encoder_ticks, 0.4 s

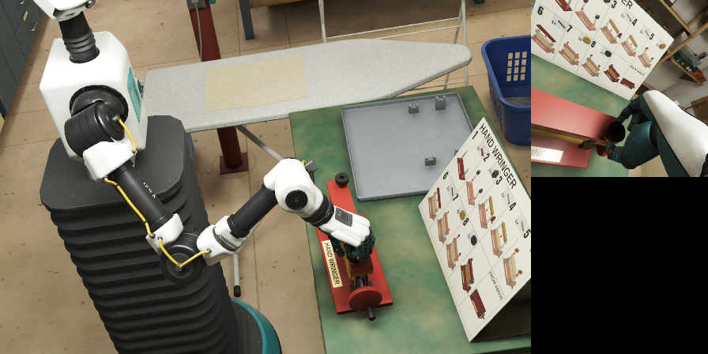R joints 23 28 107 19 -93 17, 512 -380 180, -1 0 -100, 98 -22 0, 23, tips 16 21 124, 15 73 126, 6 45 75, -10 41 66, -21 40 60. Torso joints 445. Base. Camera 405 -1348 1291, -4 75 -66, 99 -7 -14
2310,2364,3271,2267,985,2246,23,16,21,124,15,73,126,6,45,75,-10,41,66,-21,40,60,445,0,0,2048

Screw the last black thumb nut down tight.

2310,2365,3270,2268,986,2246,9,-6,32,123,34,64,125,6,45,75,-10,41,66,-21,40,60,445,0,0,2048
